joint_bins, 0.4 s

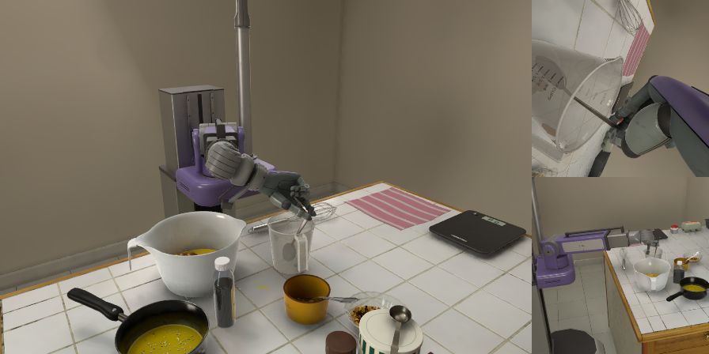R joints 26 99 94 61 -93 -163, 673 -90 140, 83 31 -47, -44 88 -20, 1, tips 15 38 122, 24 54 121, 7 52 123, -8 29 64, -17 31 57. Torso joints 587. Camera 1303 -621 537, -78 52 -35, 55 83 -1

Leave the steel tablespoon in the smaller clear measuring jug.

128 128 128 128 128 128 57 128 119 128 128 137 130 128 138 128 128 128 135 127 129 131 128
